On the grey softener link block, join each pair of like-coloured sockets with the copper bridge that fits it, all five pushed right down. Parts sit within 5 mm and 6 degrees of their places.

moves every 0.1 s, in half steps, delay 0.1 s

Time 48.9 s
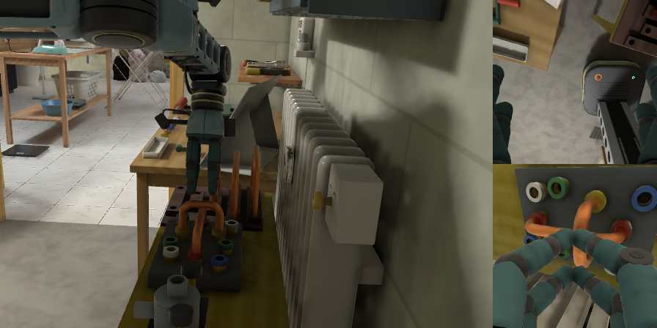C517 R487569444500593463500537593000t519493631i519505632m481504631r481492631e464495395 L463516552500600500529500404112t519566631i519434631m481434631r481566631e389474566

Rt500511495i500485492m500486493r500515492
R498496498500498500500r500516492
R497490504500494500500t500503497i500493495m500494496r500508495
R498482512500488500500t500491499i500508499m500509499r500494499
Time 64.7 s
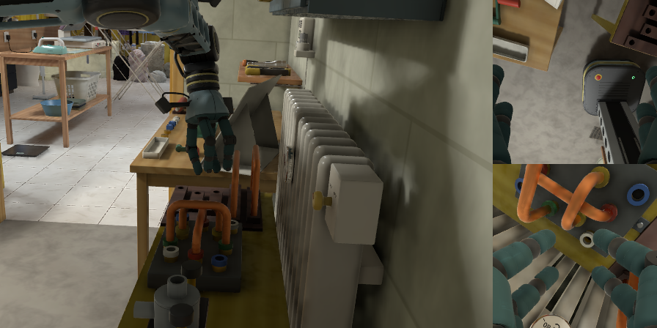C517 R491561453518593467453538580029t519477631i519522631m481523631r481477631e463489398 L463516552500600500529500404112t519566631i519434631m481434631r481566631e389475566

R509500567502450500500
R508500565502452498500
R508500565502452498500
R508500565502452498500
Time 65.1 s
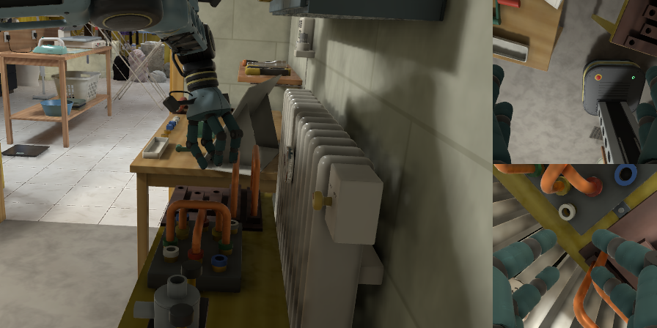C517 R493562464526593474434537565028t519478631i519522631m481522631r481478631e463490406 L463516552500600500529500404112t519566631i519434631m481434631r481566631e389475566

R508500565502452500500
R508502565500452500500
R510500563500452500500
R510500563500450500500
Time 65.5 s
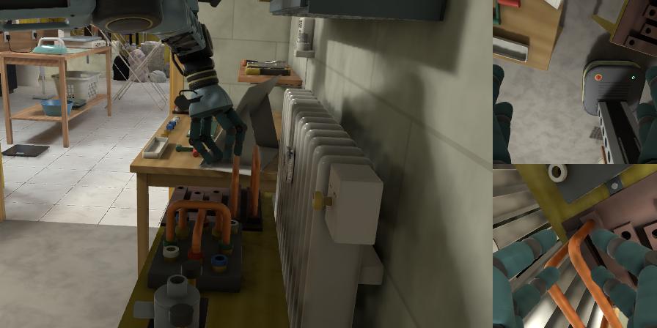C517 R495562475532593481419537545028t519478631i519522631m481522631r481478631e461491412 L463516552500600500529500404112t519566631i519434631m481434631r481566631e389475566

R508500565502450500500
R508500565502452500500
R508502563502452498500
R510504561502454498500
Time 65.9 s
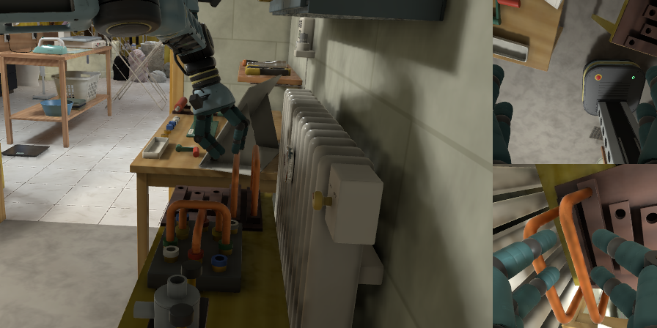C517 R496562486535593490410537522028t519478631i519522631m481522631r481478631e460492418 L463516552500600500529500404112t519566631i519434631m481434631r481566631e389475566

R507512554502460498500
R507522541502468500500
R507530525502478500500
R512536513
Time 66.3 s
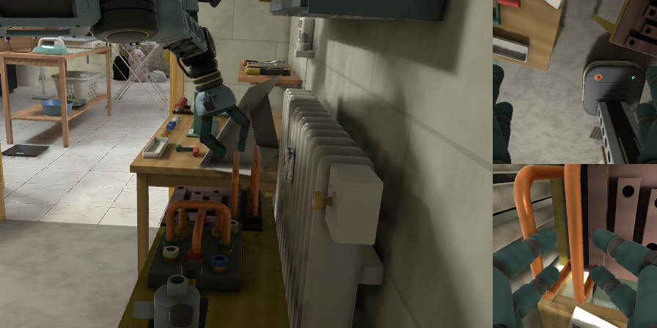C517 R498564495537593498407537503028t519478631i519522631m481522631r481478631e458495423 L463516553500600500529500404112t519566631i519434631m481434631r481566631e389475566

R512532502
R510528499
R506520497
R504514498
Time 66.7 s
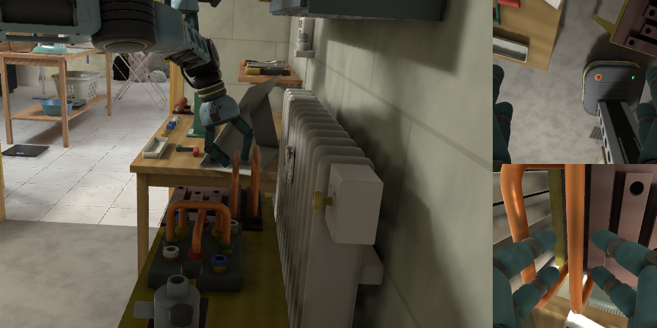C517 R500570496537593500407537499028t519478631i519522631m481522631r481478631e457498425 L463516552500600500529500404112t519566631i519434631m481434631r481566631e389475566

hold
hold
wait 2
R499500496t500510500i500495500m500490500r500510500
R499502496
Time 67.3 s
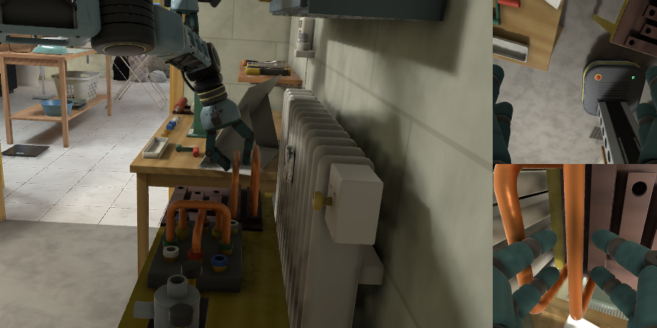C517 R500571496537593500407537499028t519478631i519522631m481522631r481478631e457500425 L463516552500600500529500404112t519566631i519434631m481434631r481566631e389475566

Rt500504500i500495500m500496500r500505500
Rt500503500i500495500m500496500r500503500
Rt500499500i500495500r500502500
Rt500505498i500494497m500493497r500508497
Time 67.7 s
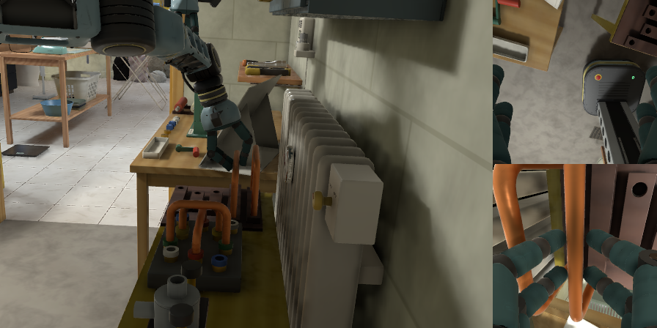C517 R501572496537593500407537500015t519485631i519516631m481515631r481485631e457500425 L463516552500600500529500404112t519566631i519434631m481434631r481566631e389475566

Rt500510496i500487494m500486494r500515494
R500498498t500512495i500484492m500482492r500519491
R500492498i500485493r500517492
R498484498t500509496m500483492
R498474498i500486494m500484493r500515493
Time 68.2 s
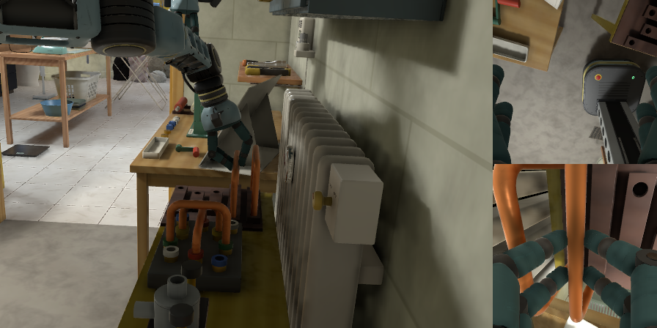C517 R501571496537593500407537499009t519488630i519513630m481513630r481488630e457500425 L463517552500600500529500404112t519566631i519434631m481434631r481566631e389475566

R498466496
R498466496t500508497
R498470496
hold
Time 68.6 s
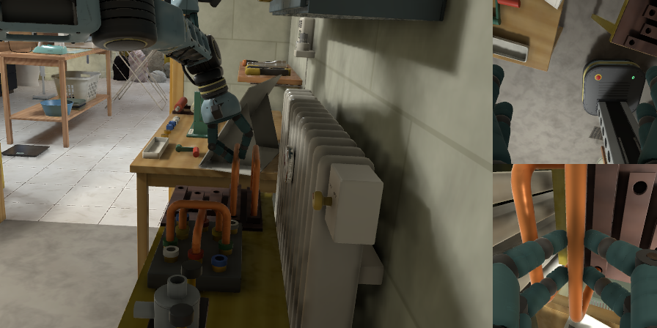C517 R501567496537593500407537499009t519488630i519513630m481513630r481488630e457498425 L463516552500600500529500404112t519566631i519434631m481434631r481566631e389475566

R500488498
hold
R498496498
hold
hold
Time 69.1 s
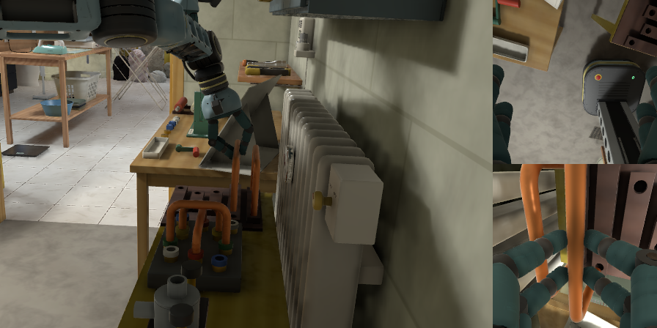C517 R501565496537593500407537500009t519488630i519513630m481513630r481488630e457497424 L463516553500600500529500404112t519566631i519434631m481434631r481566631e389475566

R497480490
R495462480500496500500i500487495m500485493
R488442453500488500500
R482434426500480500500e526442406
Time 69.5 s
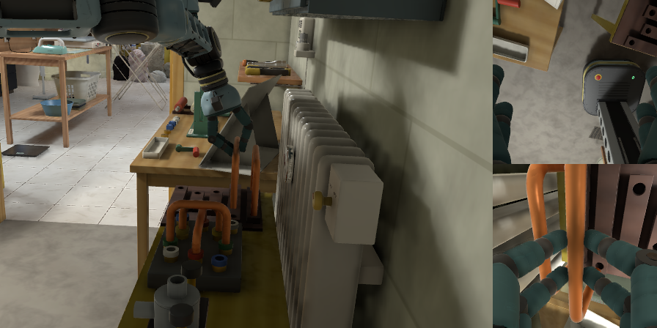C517 R500562495537593501407537499009t519488630i519513630m481513630r481488630e458495423 L463517553500600500529500404112t519566631i519434631m481434631r481566631e389475566

R477432398500472500500
R473436381500468500500
R470440373500466502500
R467442369498466502500
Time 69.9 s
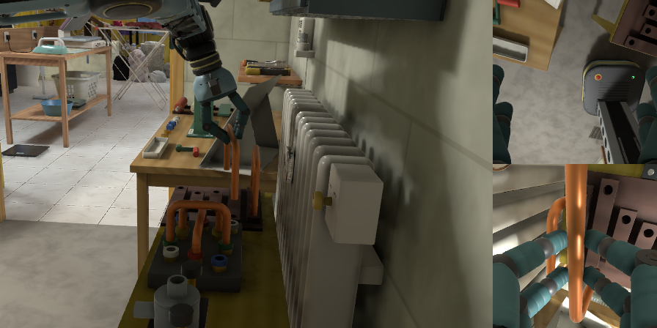C517 R497552480537592506409538485009t519488630i519514630m481513630r481488630e462486405 L463516552500600500529500404112t519566631i519434631m481434631r481566631e389475566

R467442369498464502500
R467444369498464502500
R469452367498466502500
R469466367498470500500
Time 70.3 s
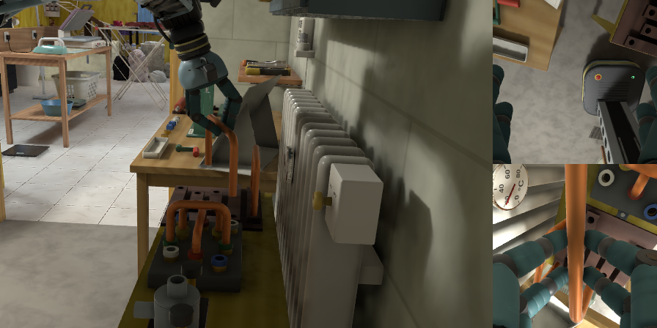C517 R492543460535593514413538468009t519488630i519514630m481513630r481488630e460481381 L463516552500600500529500404112t519566631i519434631m481434631r481566631e389475566

R470500373498480500500
R471538387e448528392
R479576416
R485598447
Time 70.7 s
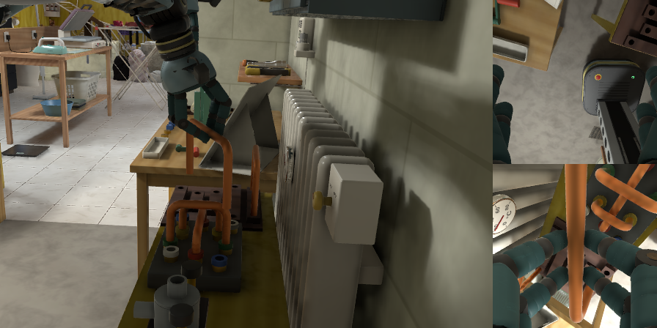C517 R488544440534593517417538459009t519488630i519514630m481513630r481488630e452484359 L463516552500600500529500404112t519566631i519434631m481434631r481566631e389475566

R491594475
R493576489
R496546497
Rt500507497r500514493
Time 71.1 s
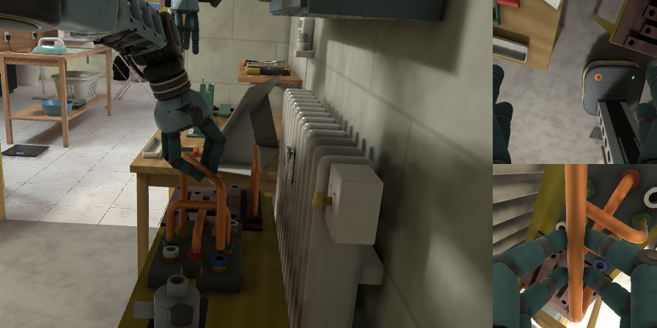C517 R487558436533593517417537458009t519488630i519514630m481513630r481488630e450490354 L463517552500600500529500404112t519566631i519434631m481434631r481566631e389475566

hold
hold
R498498498
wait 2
R498500498500498500500
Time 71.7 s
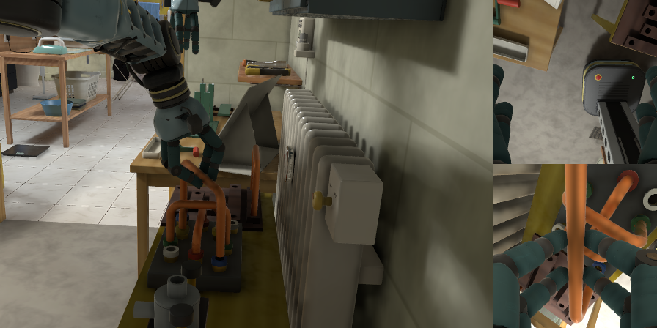C517 R487560436533593516417537458009t519488630i519513630m481513630r481488630e450491354 L463516552500600500529500404112t519566631i519434631m481434631r481566631e389475566

R496502499t500508497i500486494m500484492r500515493
R496504499
R496506499
R498506500
R498506500
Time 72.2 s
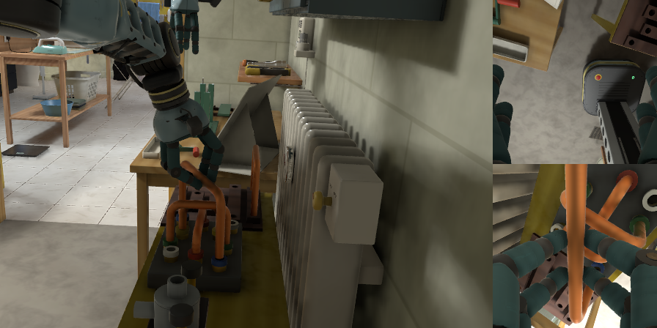C517 R487561436533593517417537457009t519488630i519513630m481513630r481488630e450491354 L463516552500600500529500404112t519566631i519434631m481434631r481566631e389475566

R498506500
R498504498
R498502498
hold
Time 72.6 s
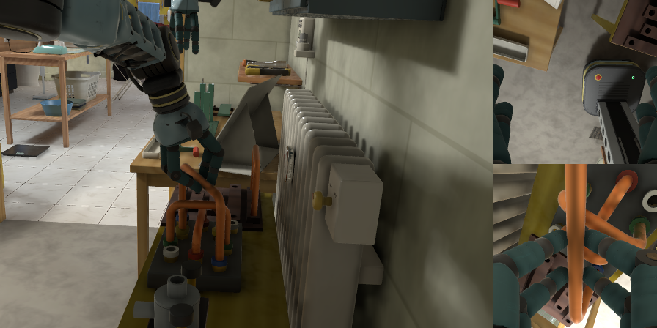C517 R487562436533593517417537457009t519488630i519513630m481513630r481488630e451491355 L463516552500600500529500404112t519566631i519434631m481434631r481566631e389475566

hold
R500502500t500504499i500493498m500491497r500508497
Rt500499500i500499500m500501500r500501500
Rt500498500i500502500m500502500r500498500
R498496498t500496500i500504500m500504500r500496500
